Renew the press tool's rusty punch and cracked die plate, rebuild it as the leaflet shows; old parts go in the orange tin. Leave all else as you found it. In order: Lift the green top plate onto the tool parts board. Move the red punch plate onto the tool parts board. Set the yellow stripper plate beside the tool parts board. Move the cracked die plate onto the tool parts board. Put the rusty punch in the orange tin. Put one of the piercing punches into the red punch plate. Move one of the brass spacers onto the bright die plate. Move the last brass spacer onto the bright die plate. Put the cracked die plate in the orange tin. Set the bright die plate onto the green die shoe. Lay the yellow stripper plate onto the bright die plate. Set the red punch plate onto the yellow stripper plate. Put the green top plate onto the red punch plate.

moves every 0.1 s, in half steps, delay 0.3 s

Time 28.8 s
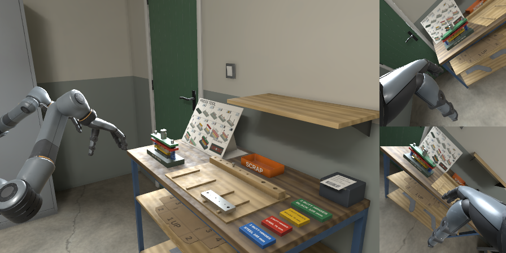C515 R419591510500600500580500560096t517487622i529606624m506607625r482607621e386594421 L343599601501600500419500441096t517513622i529394623m506393625r482393621e247596611

hold
R500498500 L500498500
R500492500e500492500 L500492500e500492500
R500484500e500482500 L500484500e500482500
R500474500e500474500 L500474500e500474500
R498466500e500468500 L498468500e500468500
R498460500e500464502 L500460500e500464500
R500454498e500458502 L500454500e502458500
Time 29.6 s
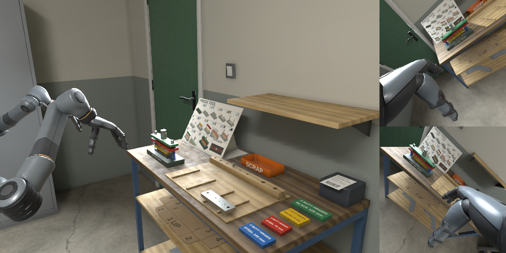C515 R419589510500600500580500560096t517487622i529606624m506607625r482607621e387590421 L343596601501600500419500441096t517513622i529394623m506393625r482393621e247592612

R500448498e500452502 L500446500e502452502
R500454500e500454502 L500454498e500456500
R500456500e500456500 L500458500e500458500
R500456500e500456500 L500456500e500456500
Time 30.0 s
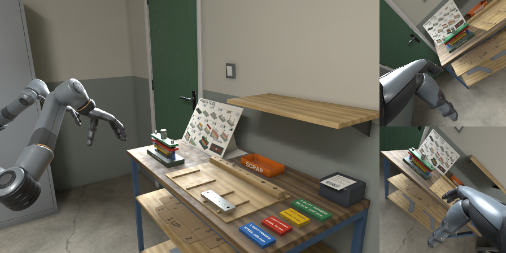C515 R419579510500600500580500560096t517487622i529606624m506607625r482607621e387581421 L343587601501600500419500441096t517513622i529394623m506393625r482393621e248583612

R500456500e500456500 L500456500e500456500
R500456500e500458500 L498456500e500456500
R500460500e500460500 L498460500e500460500
R500462500e500462500 L500462500e500462500
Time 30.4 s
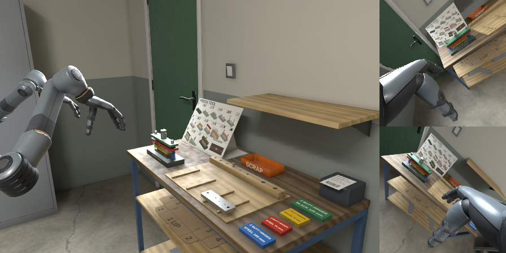C515 R419569510500600500580500560096t517487622i529606624m506607625r482607621e387572422 L343577601501600500419500441096t517513622i529394623m506393625r482393621e248574612

R500464500e500462500 L500462500e500462500
R500462500e500464500 L500462500e500462500
R500462500e500464500 L500462500e500464500
R500462500e500462500 L500462500e500462500
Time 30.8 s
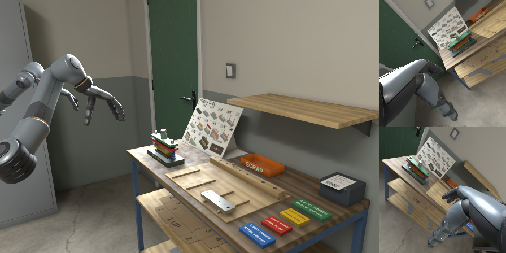C515 R419560510500600500580500560096t517487622i529606624m506607625r482607621e387563422 L343568601501600500419500441096t517513622i529394623m506393625r482393621e248565612

R500462500e500462498 L500462500e500462500
R498466498e500464498 L500464500e500464500
R500468500e500468498 L500468500e500466500
R500470500e500470500 L500470500e500470500
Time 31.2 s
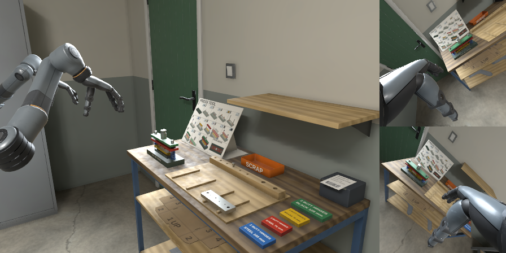C515 R419552511500600500580500560096t517487622i529606624m506607625r482607621e387555422 L343560601501600500419500441096t517513622i529394623m506393625r482393621e248557612

R500468500e500470500 L500470500e500470500
R500466500e500468500 L500466500e500468500
R500464500e500466500 L500464498e500466500
R500464500e500464500 L500464498e500464500
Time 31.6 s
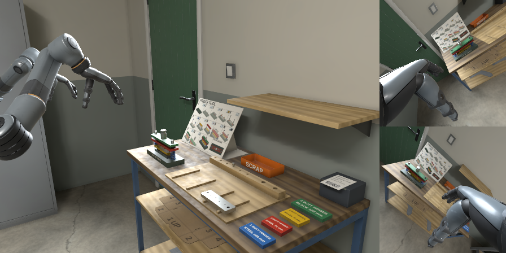C515 R419545510500600500580500560096t517487622i529606624m506607625r482607621e387548422 L343553601501600500419500441096t517513622i529394623m506393625r482393621e248550612

R500466498e500464500 L498466500e498464498
R500460500e500460500 L498460500e500460500
R498464500e500464500 L500464500e500464500
R498466500e500466500 L500466500e500466500
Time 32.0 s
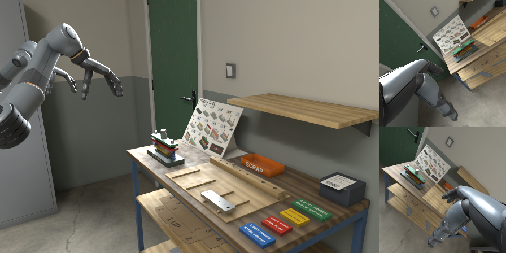C515 R419538510500600500580500560096t517487622i529606624m506607625r482607621e387540422 L343545601501600500419500441096t517513622i529394623m506393625r482393621e248542612

R500464500e500464500 L500464500e500464500
R500462500e500462500 L500462500e500462500
R500464500e500464500 L500462500e500464500
R500464500e500464500 L500462500e500464500
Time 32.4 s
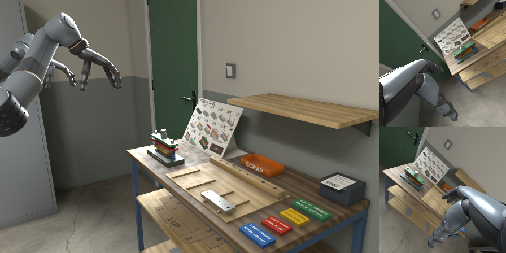C515 R419530511500600500580500560096t517487622i529606623m506607625r482607621e387532422 L343537601501600500419500441096t517513622i529394623m506393625r482393621e248534612

R500462500e500462500 L500462500e500462500
R500464500e500462498 L500464500e498462500
R500470498e500468498 L500470500e498468498
R500478498e497472496 L500480500e496472499
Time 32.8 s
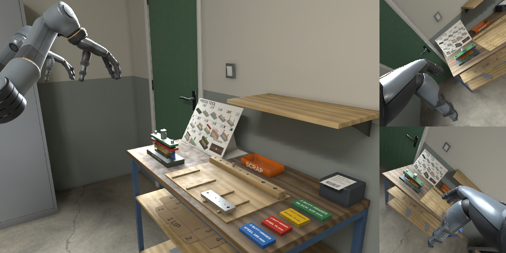C515 R419522511500600500580500560096t517487622i529606623m506607625r482607621e387524422 L343529601501600500419500441096t517513622i529394623m506393625r482393621e248526612

R500486500e497482494 L500488500e494482499
hold
L500498498
hold
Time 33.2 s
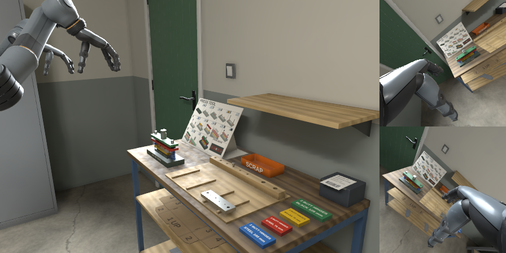C515 R419516510500600500580500560096t517487622i529606623m506607625r482607621e386518421 L343523601501600500419500441096t517513622i529394623m506393625r482393621e247520611

hold
L500498500
B500500499
B501500495
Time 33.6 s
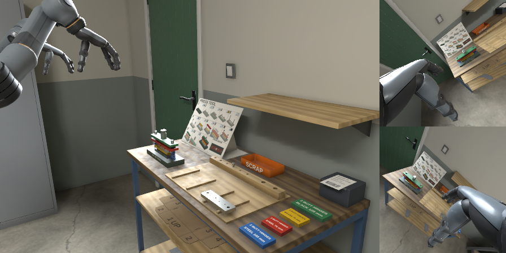C515 R419516510500600500580500560096t517487622i529606623m506607625r482607621e386518421 L343523601501600500419500441096t517513622i529394623m506393625r482393621e247520611

B501500486
B502500475
R501500496 B503500465
L503498495 B505500457
